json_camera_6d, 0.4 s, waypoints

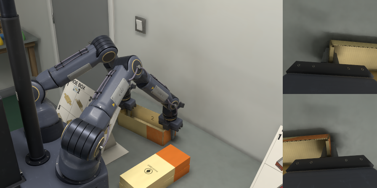R 149 209 1517, 9 80 60, 78 31 -54, 6. L -77 120 1671, 9 80 60, 79 31 -53, 7. Base. Camera 947, 1 -87 -49
{"right": {"position": [0.149, 0.209, 1.517], "rotation": [0.613, -0.520, 0.595, 0.785, 0.310, -0.537], "gripper": 0.006}, "left": {"position": [-0.077, 0.120, 1.671], "rotation": [0.611, -0.515, 0.601, 0.787, 0.311, -0.533], "gripper": 0.007}, "base": [0.000, 0.000, 0.000]}

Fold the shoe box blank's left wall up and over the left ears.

{"right": {"position": [0.148, 0.210, 1.517], "rotation": [0.612, -0.519, 0.596, 0.785, 0.310, -0.536], "gripper": 0.014}, "left": {"position": [-0.078, 0.121, 1.671], "rotation": [0.610, -0.520, 0.598, 0.787, 0.309, -0.534], "gripper": 0.014}, "base": [0.000, 0.000, 0.000]}
